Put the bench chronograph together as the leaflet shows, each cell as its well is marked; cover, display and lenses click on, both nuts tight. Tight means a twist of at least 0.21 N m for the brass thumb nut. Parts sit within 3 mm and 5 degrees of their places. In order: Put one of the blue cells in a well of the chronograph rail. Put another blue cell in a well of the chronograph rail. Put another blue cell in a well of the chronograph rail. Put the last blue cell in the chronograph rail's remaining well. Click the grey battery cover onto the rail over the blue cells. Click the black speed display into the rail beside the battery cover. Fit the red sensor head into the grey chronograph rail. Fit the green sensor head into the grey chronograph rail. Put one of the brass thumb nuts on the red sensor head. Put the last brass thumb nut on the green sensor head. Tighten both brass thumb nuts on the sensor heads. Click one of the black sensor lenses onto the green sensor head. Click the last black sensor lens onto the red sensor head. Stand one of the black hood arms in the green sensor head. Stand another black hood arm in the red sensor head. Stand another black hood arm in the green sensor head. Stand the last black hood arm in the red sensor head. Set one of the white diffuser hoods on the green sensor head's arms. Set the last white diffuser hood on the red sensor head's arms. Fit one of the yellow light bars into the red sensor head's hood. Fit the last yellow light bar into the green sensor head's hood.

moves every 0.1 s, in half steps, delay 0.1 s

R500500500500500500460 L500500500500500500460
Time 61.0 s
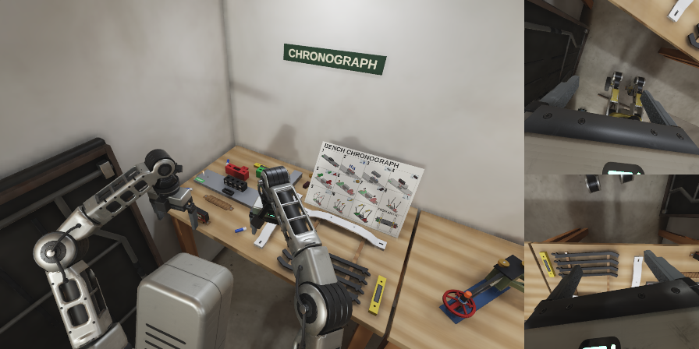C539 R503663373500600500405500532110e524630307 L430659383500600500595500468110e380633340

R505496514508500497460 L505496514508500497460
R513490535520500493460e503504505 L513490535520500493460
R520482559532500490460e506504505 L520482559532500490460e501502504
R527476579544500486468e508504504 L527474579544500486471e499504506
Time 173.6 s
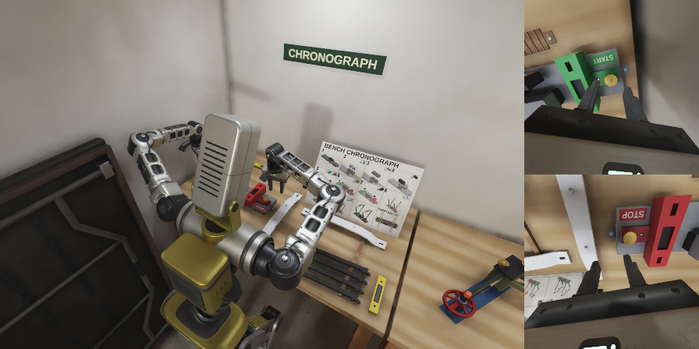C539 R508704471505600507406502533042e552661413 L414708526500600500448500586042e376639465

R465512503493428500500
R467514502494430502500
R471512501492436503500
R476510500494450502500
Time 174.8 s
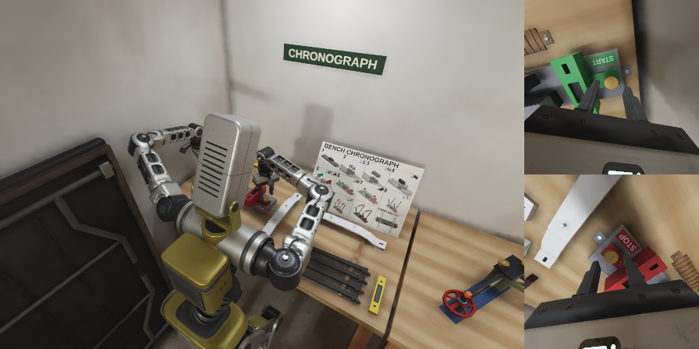C539 R498713472500600500410500456042e544666417 L414713525500600500448500586042e376641466

R502530499500502500500 L500530500500502500500
R500510500500512500500 L500510500500510500500
R500510500498550501500 L500510500498548501500
R500510500498590501492 L500510500498588501500
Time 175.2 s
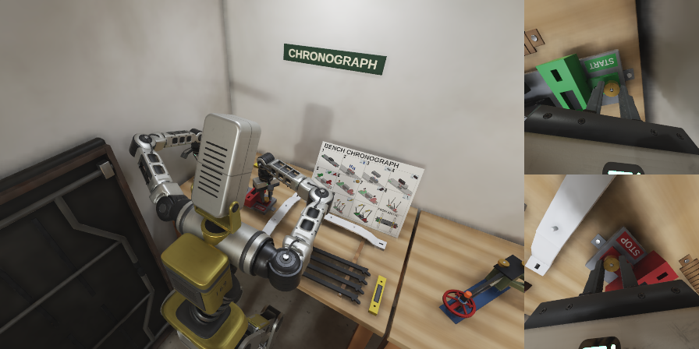C539 R498718472500600500409500459027e545668417 L414718525500600501451500587026e377642467

R500510500500610500500 L500508500500608500494
R500510500500616500500 L500508500500614500500
R500510500498618501500 L498508501500614500500
R500510500498618501500 L498508501500614500500
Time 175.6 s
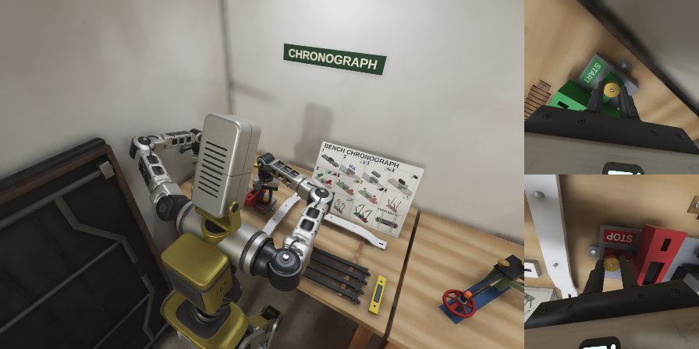C539 R498718472500600501405500532027e545668417 L414718525500600500522500598025e375645468

R500510500498618501500 L498508501500616500500
R500510500498618501500 L498508501500616500500
R500510500498618501500 L500508503501614502500
R500510500500618500500 L500508503501614502500
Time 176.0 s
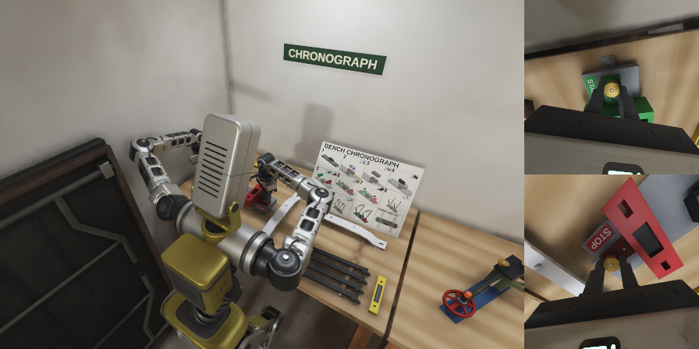C539 R498718472500600500463500593027e545669417 L414719525500600500588500548025e374648468

R500510500500618500500 L501508502500616500500
R500510500498618501500 L501508502500616500500
R500510500498618501500 L501508502500616500500
R500510500500618500500 L501508502500614500500
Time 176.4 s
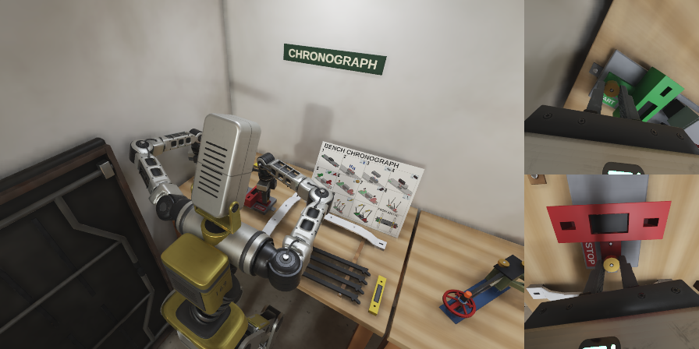C539 R498718472500600500548500588027e545669417 L414719525500600500594500466025e373649468

R500510500500618500500e501510502 L501508502500614500500
R500510500498620501500e500514500 L501508502500608500510
R500510500498620501500 L501508502500566500500
R500510500498618501500 L501506502500514500500
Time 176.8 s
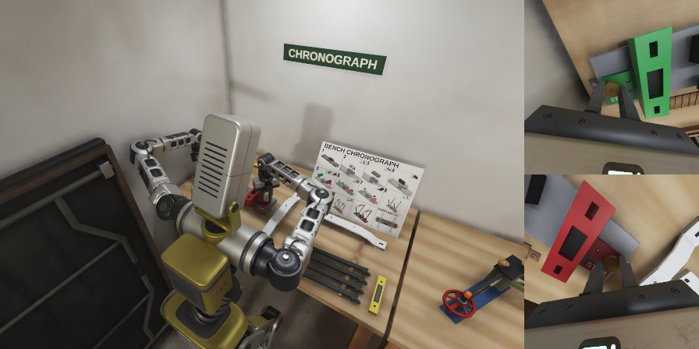C539 R498718472500600501598500520027e545669417 L414719525500600500538500408027e373651468

R500510500500618500500 L501498502500456500500
R500510500500618500500 L501498502500412500500
R500510500498618501500 L501500502500392500500e499498498
R500510500498618501500 L500500500500386500500
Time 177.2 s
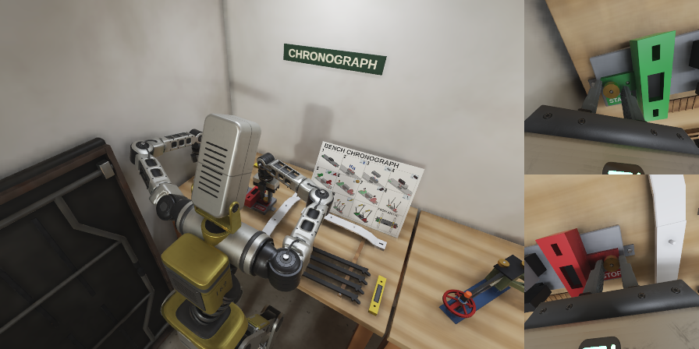C539 R498718472500600501578500438027e545670417 L414719525500600500559500420035e373650468

R500510500500618500500 L500502500500384500500
R500510500500618500500 L501502502500384500500
R500510500500618500500 L501500502500384500500
R500510500500610500510 L500500500500384500500
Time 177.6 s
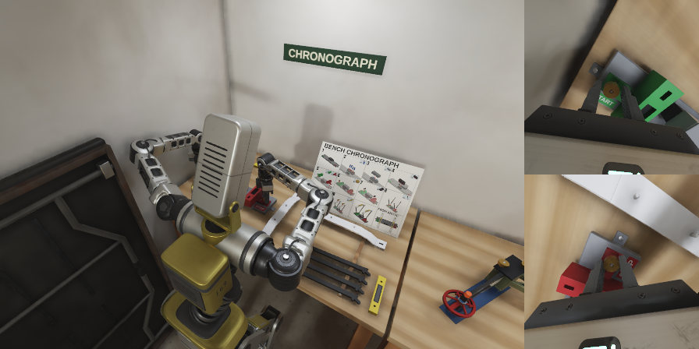C539 R498718472500600500503500400027e545670417 L414719525500600500600500492035e373649468

R500510500500568500508 L500500500500384500500
R500506500500516500500 L500502500499384498500e503496500
R500498500500456500500 L500500500500386500500
R500498500500408500500 L498500501500386500500
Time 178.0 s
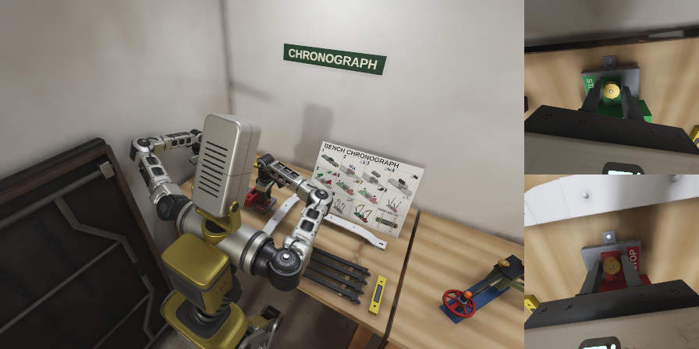C539 R498720472501600500455500411035e545671417 L414719525500600500570500571035e374647468

R501500502500386500500 L501500502500384500500
R500500500500382500500 L500500500500384500500
R500500500500382500500 L500500500500384500500
R500500500500390500500 L500500500500392500500
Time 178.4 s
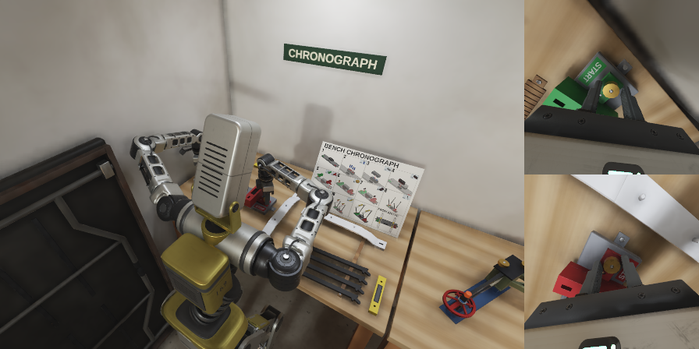C539 R498720472500600500529500404035e545670417 L414719526500600500492500600035e376645468

R500500500500430500500 L500500500500432500500
hold
R500500500500496500500
hold
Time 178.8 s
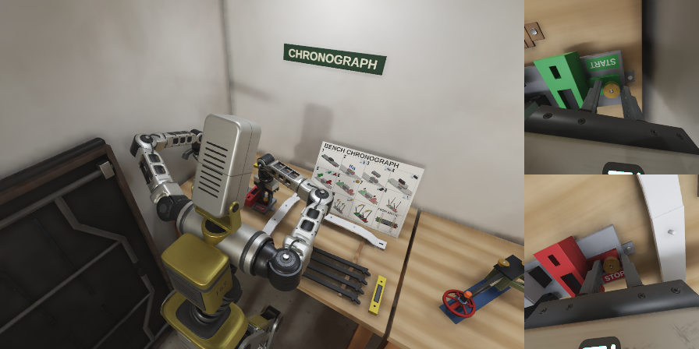C539 R498720472500600500574500433035e545670417 L414719525500600500443500582035e377643468

L500500500500500500500
hold
R500500500500492500500 L500502500500500500486
R500500500500452500500 L500502500500502500500
R500500500500406500500 L500502500500512500500
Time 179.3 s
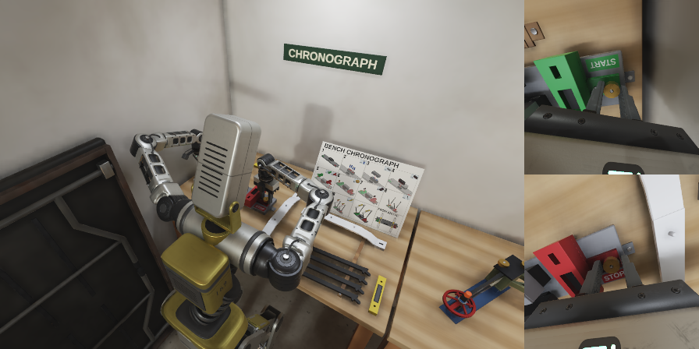C539 R498720472500600500578500438035e545670417 L414719525500600500443500582027e377643468

R500500500500386500500 L500502500500550500500
R500500500500382500500 L500502500500588500493
R500500500500380500500 L500502500500608500500
R500502500500380500500 L500502500500614500500
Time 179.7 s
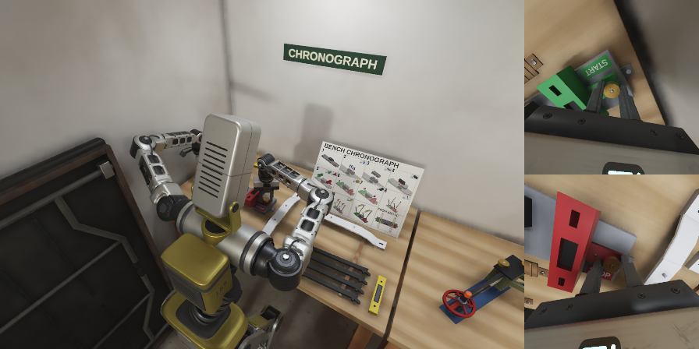C539 R498719472500600500599500517035e545669417 L414719525500600500485500599026e376644468

R501502502500382500500 L500502500500616500500
R501500502500382500500 L500502500500616500500
R500500500500380500500 L500502500500616500500
R500500500499380498500 L500502500500616500500
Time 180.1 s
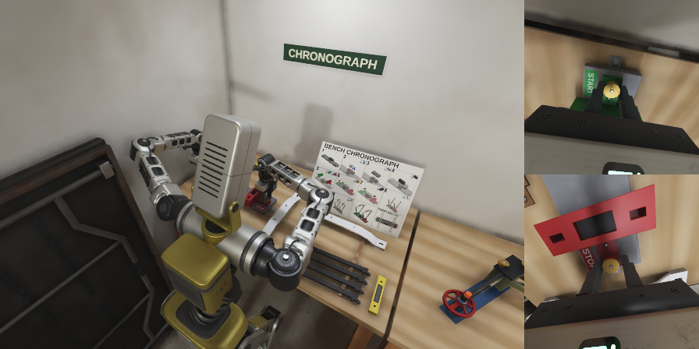C539 R498720472500600500549500587035e545669417 L414719525500600500566500575026e375647468

R500500500499382498500 L501502502500616500500
R498500501500382500500 L501502502500616500500
R500500500500380500500 L501502502500616500500
R500500500500380500500 L501502502500616500500
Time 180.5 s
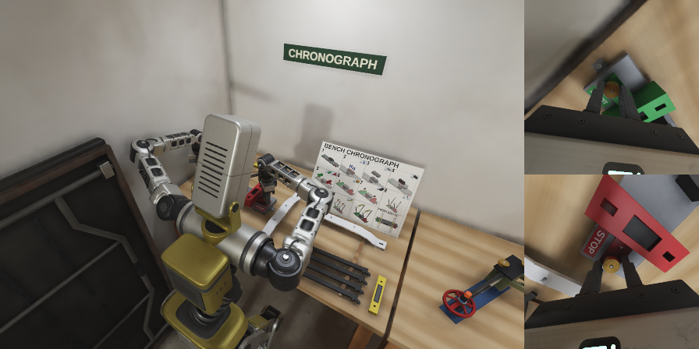C539 R498720472500600500463500593035e545669417 L414719525500600500600500498026e374649468

R500500500500382500500 L501502502500616500500
R500502500500382500500 L501502502500614500500
R500502500500380500500 L501502502500614500500
R500500500499388498487 L501502502500608500510
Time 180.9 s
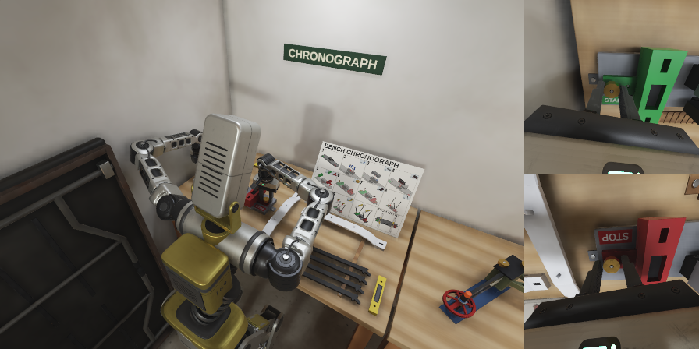C539 R498720472500600500404500529035e545669417 L414719525500600500564500423026e373651468

R500500500499432498500 L501502502502566499509
R501502502500486500500 L501502502500514500500
R500502500500546500500 L500500500500456500500
R500502500500592500494 L500500500500412500500e497504500
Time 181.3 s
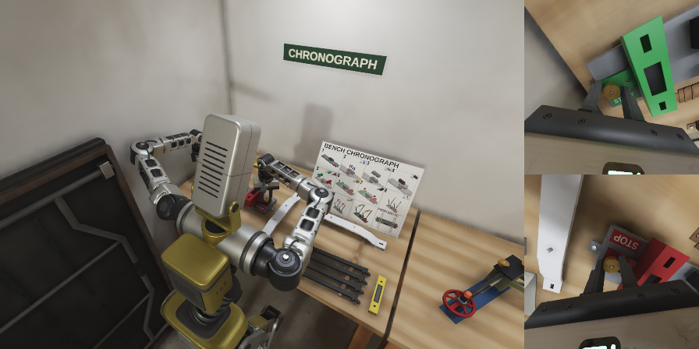C539 R498720472500600500400500495026e545669417 L414720525500600500535500406035e373651468

R500502500500614500500 L500500500500390500500
R500502500500618500500 L500500500500384500500
R500502500500618500500e502510499 L500498500500384500500
R500502500500620500500 L500500500499386498500
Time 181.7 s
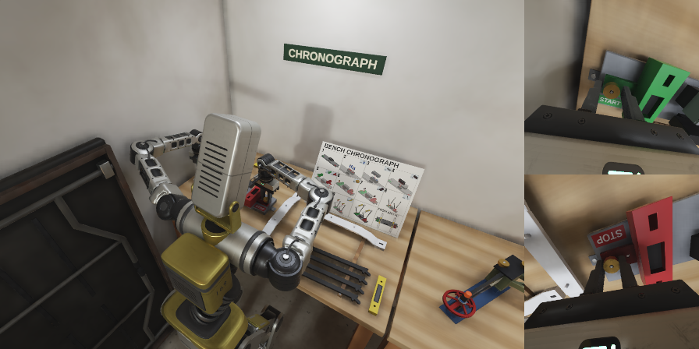C539 R498720472500600500429500571026e545668417 L414720525500600500592500461035e373651468

R500502500500620500500 L501500502500384500500
R500502500500618500500 L501500502500384500500
R500502500501618502500 L500500500500384500500
R500502500500620500500 L499500498500384500500
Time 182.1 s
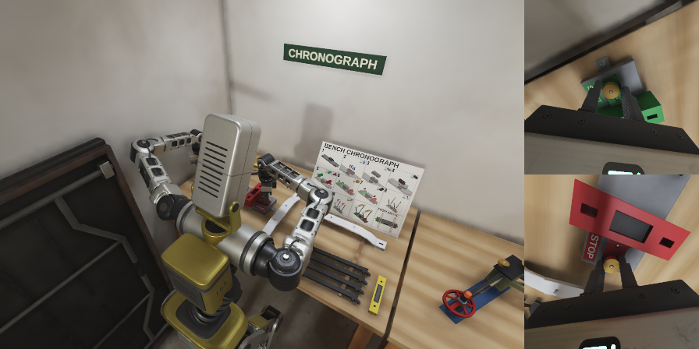C539 R498720472500600500510500599025e545670417 L414720526500600500589500545035e374649468

R500502500500620500500 L502498499500386500500
R500502500500620500500 L500500500500386500500
R500502500500620500500 L500500500500384500500
R500502500500618500500 L500500500500384500500
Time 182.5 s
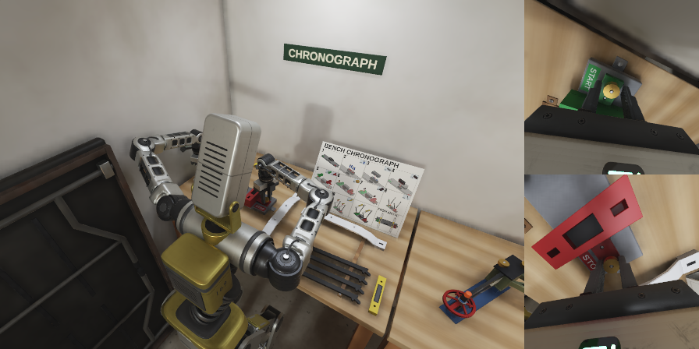C539 R498720472500600500584500554025e545670417 L414720525500600500524500597035e375646468

R501502502500618500500 L501500502500384500500
R501502502500612500500 L500500500500392500500
R501502502500570500500 L500500500500432500500
R501502502500526500500 L500502500500476500500
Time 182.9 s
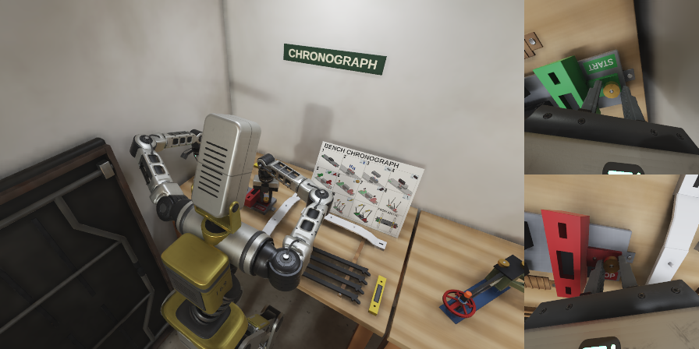C539 R498720472500600500597500476025e545670417 L414719525500600500447500585035e377643468

hold
hold
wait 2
R501502502500548500500 L500500500500502500486
R501502502500598500500 L500502500500510500500
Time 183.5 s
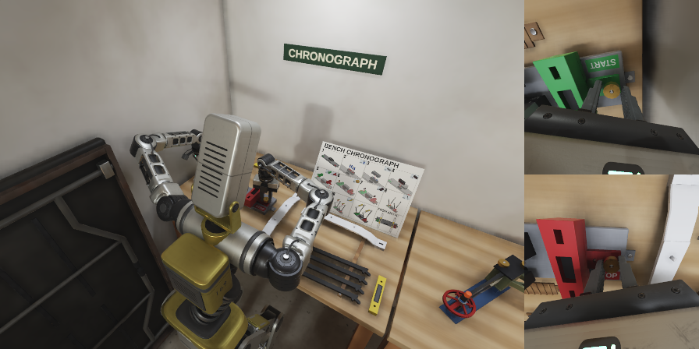C539 R498720472500600500596500471025e545670417 L414720525500600500443500583035e377643468

R501502502500618500500 L501502502500548500500
R501502502500618500500 L500502500500590500500
R501502502500618500500e498508501 L500502500500610500492
R501502502500620500500 L500502500500614500500
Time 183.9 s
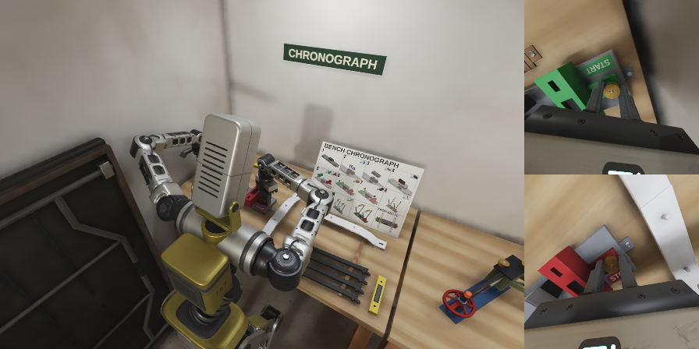C539 R498720472500600500546500411025e545670417 L414720525500600500475500597027e376644468

R501502502500620500500 L501502502500614500500
R501502502500610500510 L501502502500616500500
R501502502500568500500 L500502500500616500500
R500500500500516500500 L500502500500616500500
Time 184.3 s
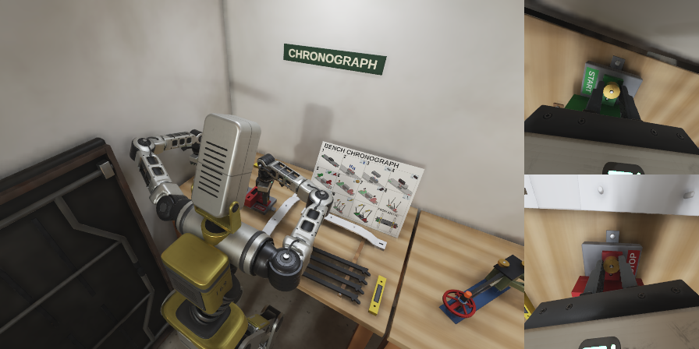C539 R498720472500600500462500407027e545671417 L414720525500600500557500582027e375647468

R499500498500454500500 L500502500500616500500
R500498500500408500500 L501502502500616500500
R501500502500388500500 L501502502500616500500
R500500500500382500500 L501502502500616500500
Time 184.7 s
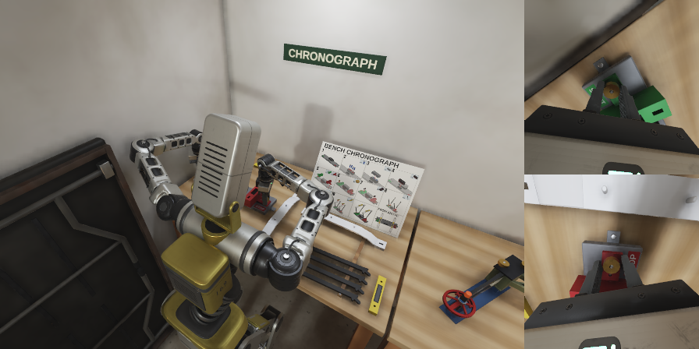C539 R498720472500600500486500401035e545671417 L414720525500600500600500509027e374649468

R500500500500380500500 L500502500500616500500
R500500500500380500500 L500502500500616500500
R500500500500382500500 L501502502500616500500
R500500500500382500500 L501502502500606500510
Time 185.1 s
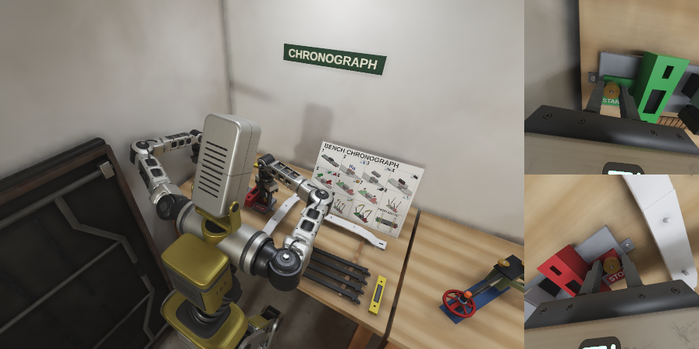C539 R498720472500600500568500426035e545670417 L414720525500600500572500430027e373651468

R500500500500380500500 L501500502500566500508
R500500500500380500500 L500500500500514500500
R498500501500380500500 L500500500500454500500e497506500
R498500501501382502500 L500500500500410500500
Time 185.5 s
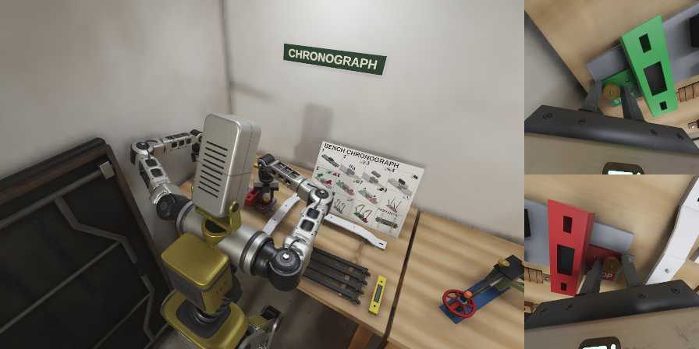C539 R498720472500600499600500506035e545670417 L414720525500600500531500405035e373651468

R500500500501382502500 L500500500500390500500
R502500499500380500500 L500498500502386499500
R500500500502380499500 L500500500500386500500
R500500500500382500500 L500500500499384498500
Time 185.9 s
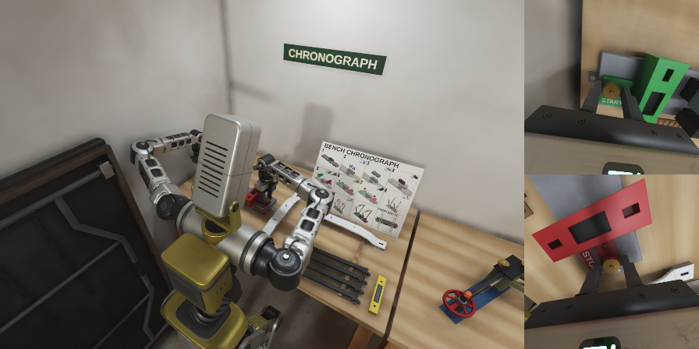C539 R498720472500600500558500582035e545669417 L414720525500600500587500451035e373651468

R501500502500382500500 L501498502500384500500
R500500500500380500500 L500500500500384500500
R500500500500380500500 L500502500500384500500
R500500500500382500500 L500500500500386500500
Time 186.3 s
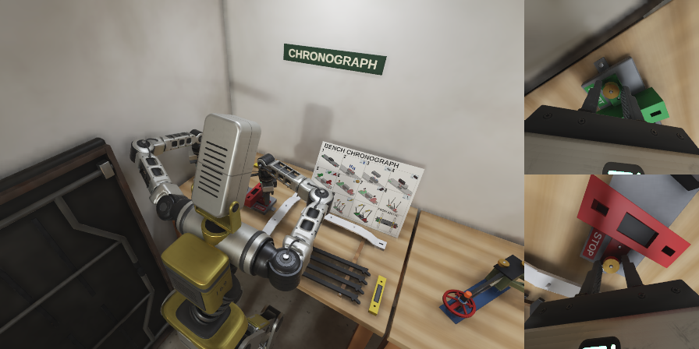C539 R498720472500600500473500596035e545669417 L414720526500600500594500535035e374649468

R500500500500382500500 L500500500500386500500
R500502500500380500500 L500500500500384500500e502496499
R500502500500380500500 L500500500500384500500
R500500500500390500486 L500500500500384500500
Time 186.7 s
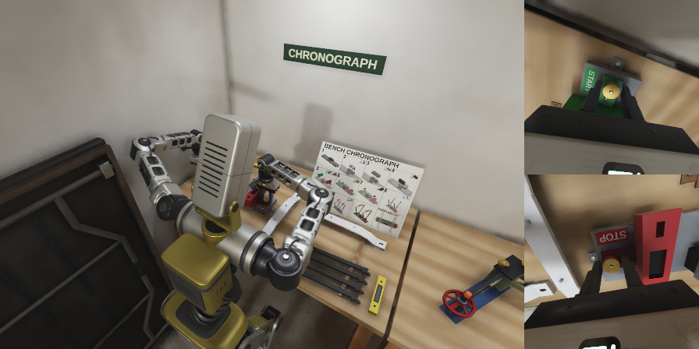C539 R498720472500600500408500539035e545669417 L414720525500600500534500594035e375647468

R502500499500432500500 L500498500502384499500
L500500500500392500500
L500500500500432500500
R500502500500502500492 L500500500500476500500
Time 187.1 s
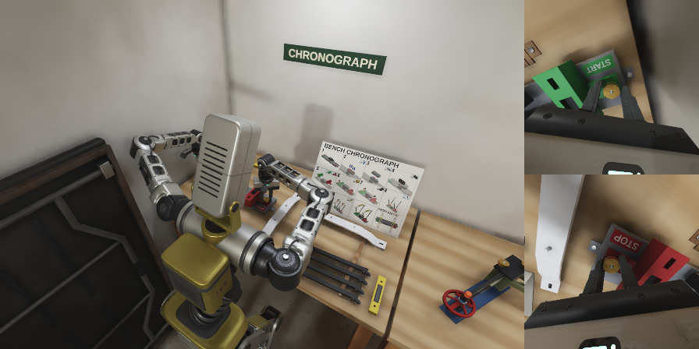C539 R498720472500600500401500488027e545669417 L414720525500600500452500588035e376644468

hold
hold
hold
hold
R502502499500548500500 L500502500500502500487
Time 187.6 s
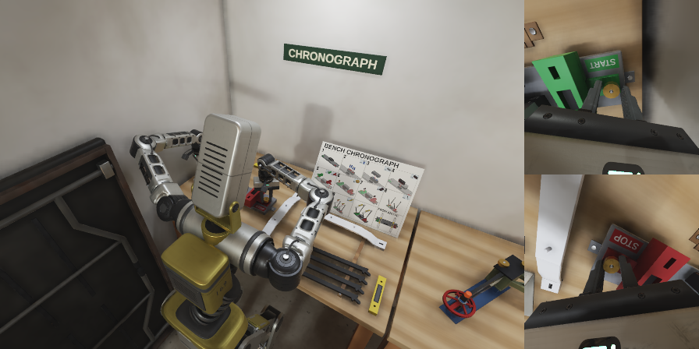C539 R498720472500600500401500489027e545669417 L414720525500600500443500582035e376644468

R502502499500596500500 L500502500500512500500
R500502500499616498500 L500502500500550500500
R500502500499618498500 L500502500500588500500
R500502500500620500500 L500502500500608500492
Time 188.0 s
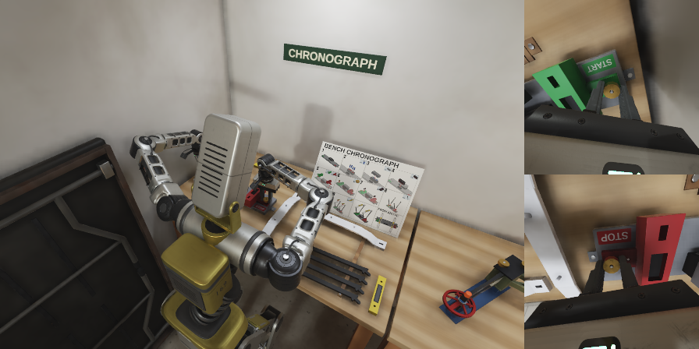C539 R498720472500600500415500553027e545669417 L414720525500600500466500594027e376644468

R500502500500620500500 L500502500500614500500
R500502500500618500500e501508502 L500502500500616500500
R500502500500618500500 L500502500500616500500
R500502500500620500500 L500502500500616500500
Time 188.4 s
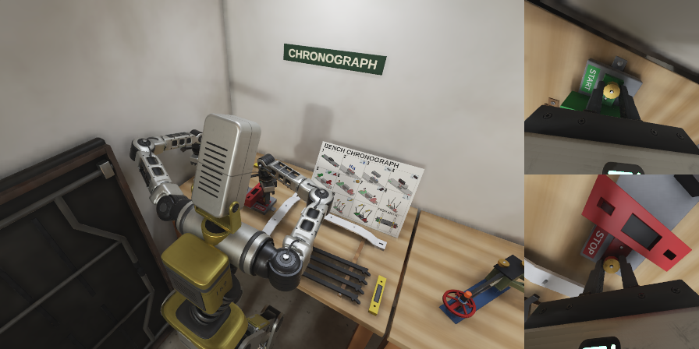C539 R498720472500600500488500599027e545669417 L414720525500600500548500588027e375647468

R500502500500620500500 L501502502500616500500
R498502501500620500500 L501502502500616500500
R498502501500620500500 L501502502502616499500
R498502501500618500500 L501502502502616499500
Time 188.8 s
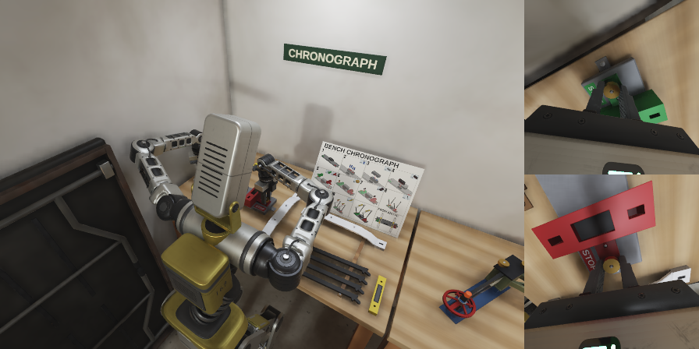C539 R498720472500600500570500571027e545670417 L414720525500600500598500520027e374649468

R498502501500618500500 L501502502500616500500
R500502503500620500500 L501502502500616500500
R501502502500620500500 L501502502500614500500
R501502502500620500500 L501502502500616500500
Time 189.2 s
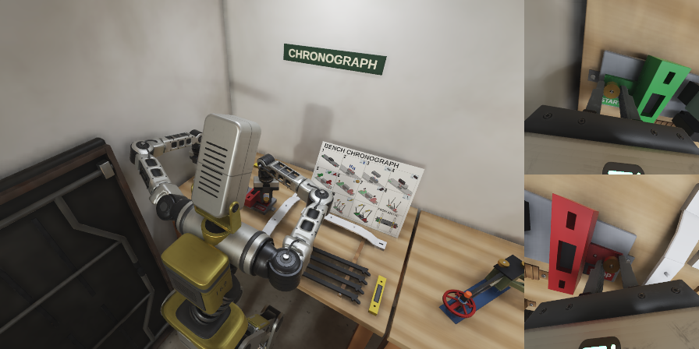C539 R498720472500600500600500490027e545670417 L414720525500600500579500438027e373651468

R501502502500618500500 L501502502500608500510
R501502502500618500500 L501502502500566500508
R501502502500620500500e498508501 L501500502500514500500
R501502502500620500500 L500498500500454500500
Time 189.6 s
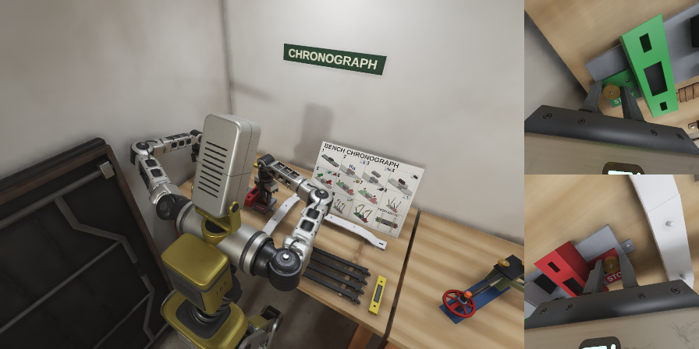C539 R498720472500600500556500417027e545670417 L414720525500600500529500404035e373652468

R501502502500620500500 L500498500500410500500
R501502502500620500500 L500500500500390500500
R503502500500610500510 L500502500500386500500e499496498
R503502500500568500508 L501500502500386500500
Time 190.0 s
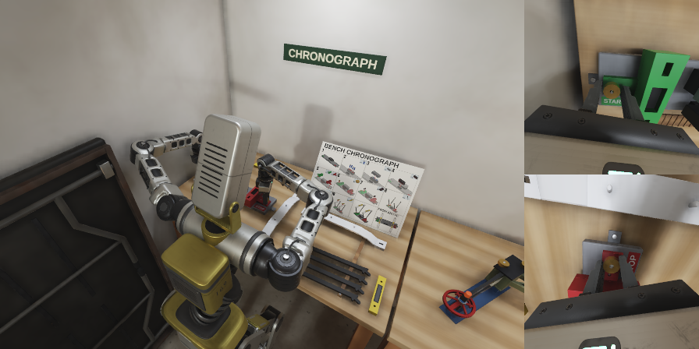C539 R498720472500600500471500404027e545671417 L414720525500600500582500442035e373651468

R500500500500514500500 L500500500500384500500
R498498501500454500500 L500498500500384500500
R500498500500408500500 L500500500500384500500
R500500500500388500500 L500502500500384500500e500498500
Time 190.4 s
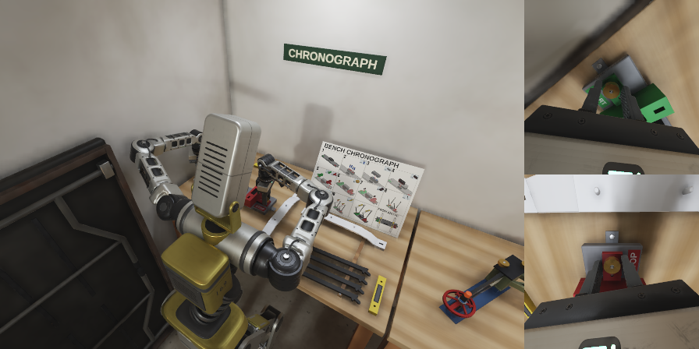C539 R498720472500600500475500403035e545671417 L414720525500600500597500524035e374649468

R500500500500382500500 L500500500502384499500
R499500498500380500500 L500500500500384500500
R500500500500380500500 L500500500500386500500
R500500500500382500500 L500500500500386500500
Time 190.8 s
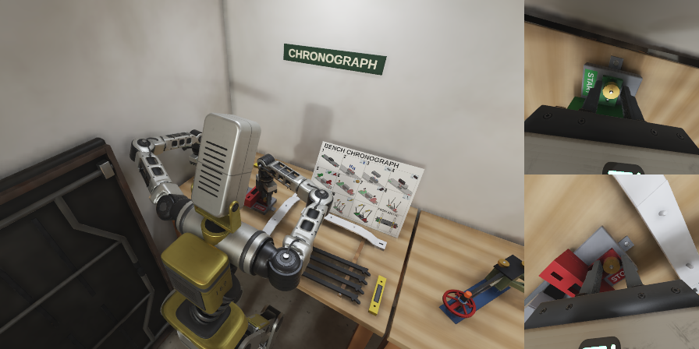C539 R498720472500600500559500419035e545670417 L414720526500600500544500590035e374648468

R498500501500382500500 L500500500500384500500
R498500501500380500500 L500500500500384500500
R500500500501388502500 L500500500500392500500
R500500500501430502500 L500500500500432500500
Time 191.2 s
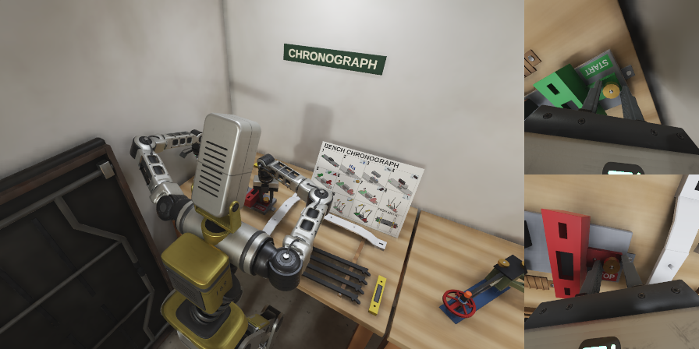C539 R498720472500600500600500495035e545670417 L414720525500600500461500592035e376645468

R500500500500476500500 L500500500502476499500
L500500500
L500500500500500500500
R502500499500492500500 L500500500498500501487
